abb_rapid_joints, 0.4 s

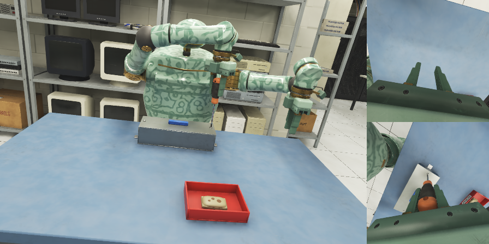R joints 138 -10 -89 70 -97 118 -93, 423 124 228, 0 1 -100, 70 72 1, 31. L joints 117 64 -82 92 151 -140 -7, 520 399 150, -1 0 -100, 100 -1 -1, 36. Torso joints 205. Base. Camera 1376 -27 463, -93 4 -36, 0 99 12
T_ROB_R: MoveAbsJ [138.2,-10.3,-88.7,70.1,-97.0,117.8,-92.9], vmax, fine, tool0;
T_ROB_R: g_MoveTo 31.5;
T_ROB_L: MoveAbsJ [117.3,63.6,-82.2,91.6,151.0,-140.4,-6.7], vmax, fine, tool0;
T_ROB_L: g_MoveTo 35.6;
Set_torso [204.7];
Set_base [0.0,0.0,0.0];

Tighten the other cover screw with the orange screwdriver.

T_ROB_R: MoveAbsJ [137.5,-10.0,-87.7,71.4,-98.4,118.5,-40.3], vmax, fine, tool0;
T_ROB_R: g_MoveTo 0.2;
T_ROB_L: MoveAbsJ [117.3,63.5,-82.2,91.6,151.1,-140.4,-6.7], vmax, fine, tool0;
Set_base [-0.1,-0.1,0.0];
